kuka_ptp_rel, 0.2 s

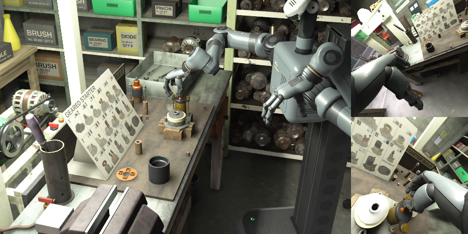R joints 64 65 -63 129 48 -103 108, 544 -170 964, 4 -3 -100, 81 -58 5, 18, tips 16 29 123, 25 64 125, 6 64 124, -13 41 63. L joints -40 66 101 139 114 -107 23, 248 422 1176, 0 1 -100, -100 0 0, 96, tips 17 13 122, 29 -106 123, 6 -107 125, -18 -107 121. Torso joints 587. Base. Camera 677 1583 1848, -7 -87 -49, -100 8 -1

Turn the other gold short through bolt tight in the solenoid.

R: PTP_REL {A1 -0.54, A2 3.02, A3 -0.33, A4 1.86, A5 -0.73, A6 5.47, A7 -4.97}
R: GRIP(18.1)
R: SET_ring({ring_x 0.0, ring_y -0.2, ring_z 1.5})
L: PTP_REL {A1 0.02, A2 -0.20, A3 -0.03, A4 0.21, A5 -0.02, A6 0.04, A7 -0.02}
SET_torso({t1 1.1})
